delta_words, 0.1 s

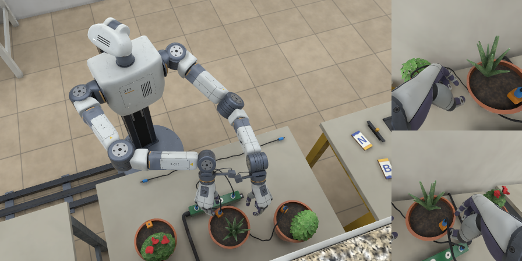R 61 1305 371, 30 95 -12, -36 -1 -93, 21, tips 15 21 124, 15 70 126, 6 43 74, -10 40 66, -22 40 58. L 216 1344 378, -26 95 -18, -53 2 85, 18, tips 15 -24 125, 15 -69 125, 7 -44 74, -10 -40 66, -21 -39 60. Base. Camera 1540, -1 87 49, 100 1 0

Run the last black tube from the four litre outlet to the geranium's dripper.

R left 27 up 8 away 13 ccw 3 tipleft 6 close 3t500503500i500499500m500500500r500500500l500500500 L right 27 down 6 away 44 tipaway 4 cw 1 tipright 8 open 1t500500500i499500500m500500500r500500500l501500500 B500500500
